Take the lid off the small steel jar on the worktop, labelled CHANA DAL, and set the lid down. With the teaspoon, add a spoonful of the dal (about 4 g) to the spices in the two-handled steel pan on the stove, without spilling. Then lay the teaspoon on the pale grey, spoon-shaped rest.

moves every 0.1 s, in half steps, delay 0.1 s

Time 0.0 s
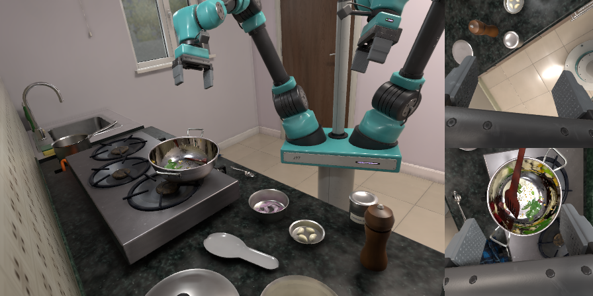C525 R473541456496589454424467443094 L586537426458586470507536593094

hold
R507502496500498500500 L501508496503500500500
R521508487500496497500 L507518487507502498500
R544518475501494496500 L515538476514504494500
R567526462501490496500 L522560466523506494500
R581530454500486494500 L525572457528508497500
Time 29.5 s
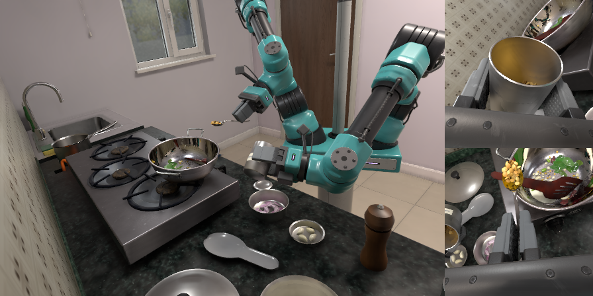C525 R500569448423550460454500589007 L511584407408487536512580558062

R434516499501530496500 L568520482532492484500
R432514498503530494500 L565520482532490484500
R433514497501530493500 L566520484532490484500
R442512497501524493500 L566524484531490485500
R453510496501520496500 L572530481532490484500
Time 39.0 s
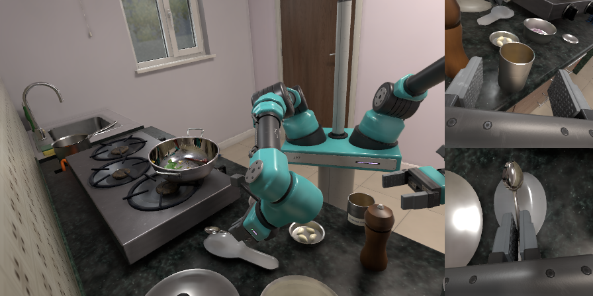C525 R492619380433565535546500589007 L591610391401512508508500600082

R503516497
R506528494500502500500
R507536493
R507536496500502500500
R504530496
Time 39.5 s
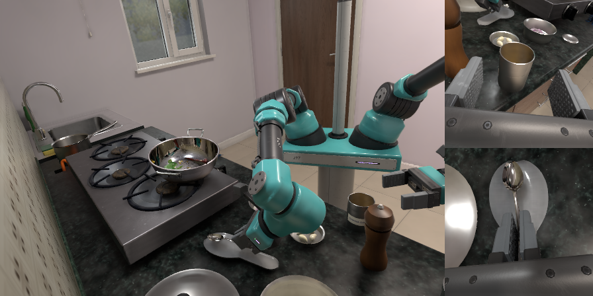C525 R493625379433565536547500588007 L591610391401512508508500600082

R503524497
R501518499
R500510500
R500508500
hold
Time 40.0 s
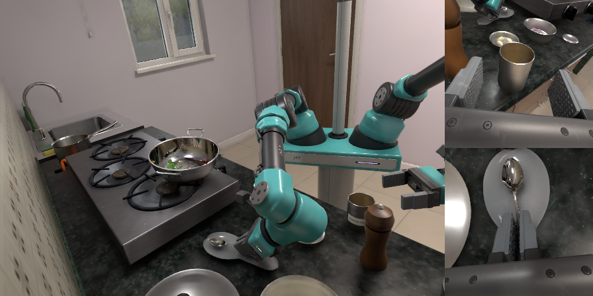C525 R493630379433565536548500588007 L591610391401512508508500600082

R499508501500500500517
hold
R499508501501500499500
hold
hold
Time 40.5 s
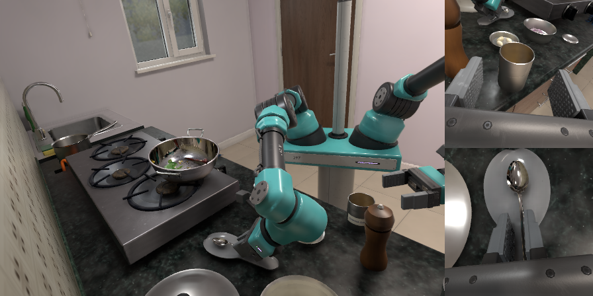C525 R493629379433565536548500588016 L591610391401512508508500600082

R501512501
hold
hold
R499512501
hold
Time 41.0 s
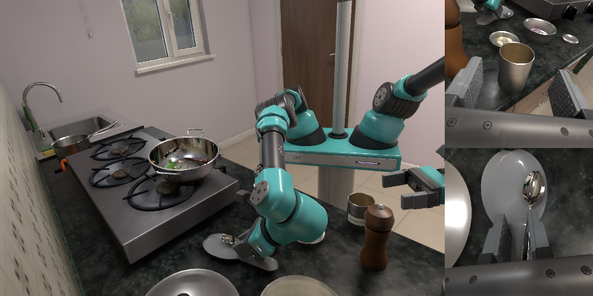C525 R493629379433565536548500588023 L591610391401512508508500600082

hold
R501506501
R501498501
R506484500
R508466500500500500532
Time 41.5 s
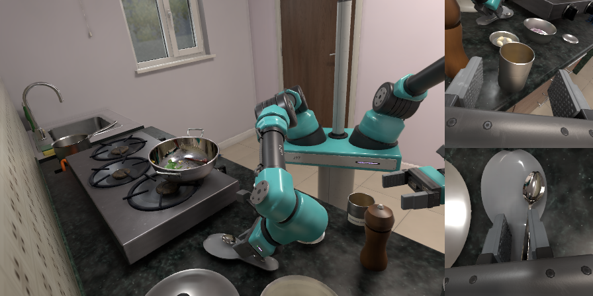C525 R494629379434565536548500588024 L591610391401512508508500600082

R517448505
R520436514
R526428519
R529428522
R524446518
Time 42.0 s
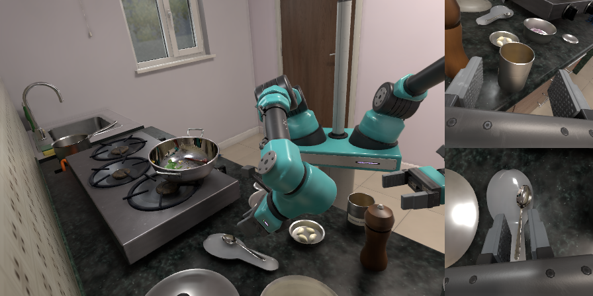C525 R499613382433565536548500588029 L591610391401512508508500600082

R516464513
R506484506
hold
hold
hold
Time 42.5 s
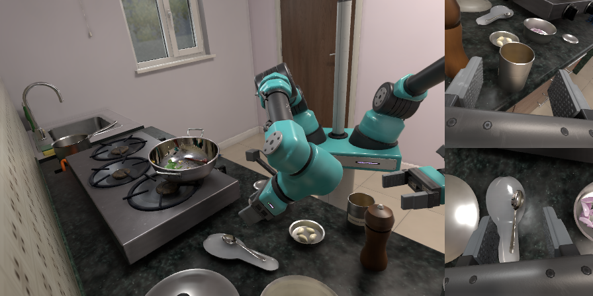C525 R502606384433565536548500588056 L591610391401512508508500600082

hold
R500500500
hold
hold
hold
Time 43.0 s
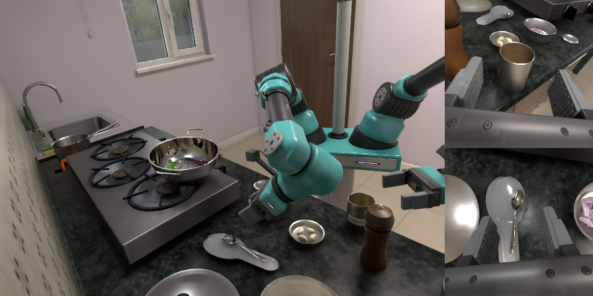C525 R502606384433565536548500588056 L591610391401512508508500600082

hold
hold
hold
hold
hold
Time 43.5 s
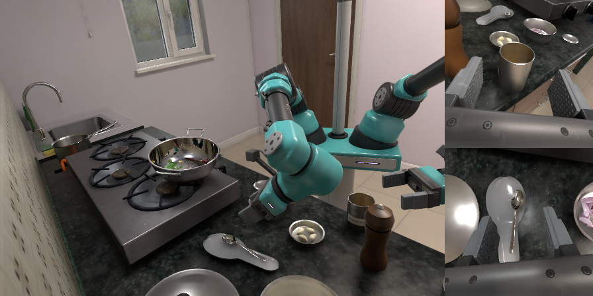C525 R502606384433565536548500588056 L591610391401512508508500600082

hold
hold
hold
hold
hold
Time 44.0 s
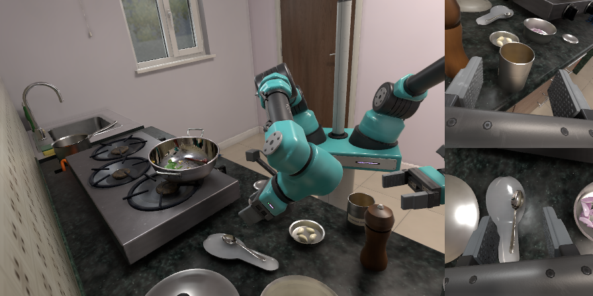C525 R502606384433565536548500588056 L591610391401512508508500600082

hold
hold
hold
hold
hold
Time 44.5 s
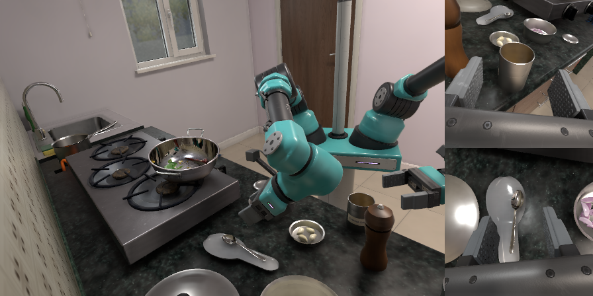C525 R502606384433565536548500588056 L591610391401512508508500600082

hold
hold
hold
hold
hold
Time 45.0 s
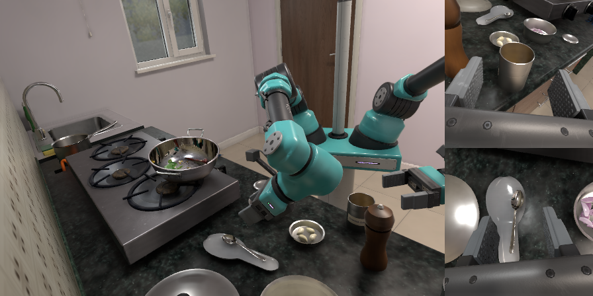C525 R502606384433565536548500588056 L591610391401512508508500600082

hold
hold
hold
hold
hold
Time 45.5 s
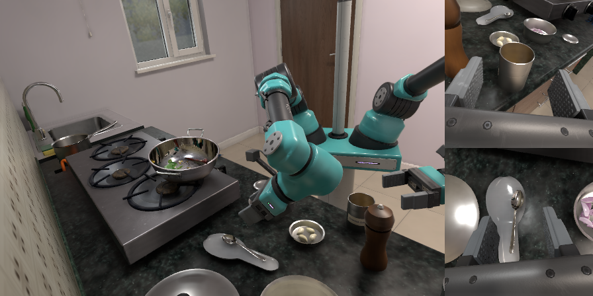C525 R502606384433565536548500588056 L591610391401512508508500600082

hold
hold
hold
hold
hold
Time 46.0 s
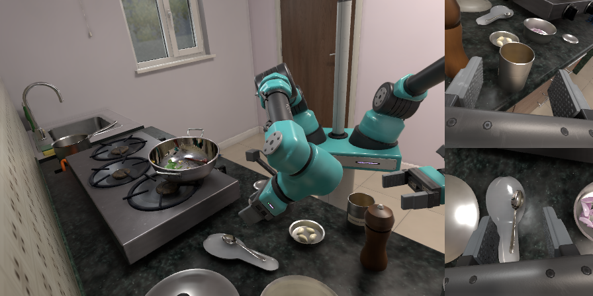C525 R502606384433565536548500588056 L591610391401512508508500600082

hold
hold
hold
hold
hold
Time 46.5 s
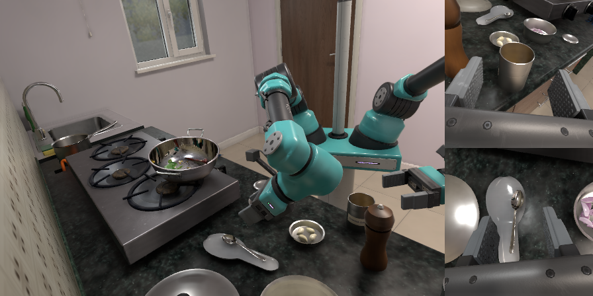C525 R502606384433565536548500588056 L591610391401512508508500600082

hold
hold
hold
hold
hold
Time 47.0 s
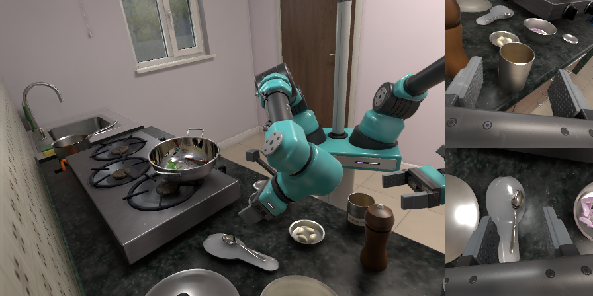C525 R502606384433565536548500588056 L591610391401512508508500600082

hold
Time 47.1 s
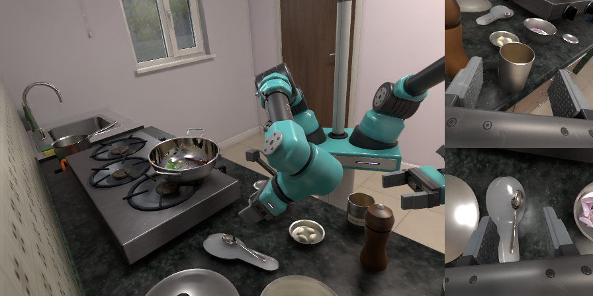C525 R502606384433565536548500588056 L591610391401512508508500600082

hold
hold
hold
hold
hold
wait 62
done
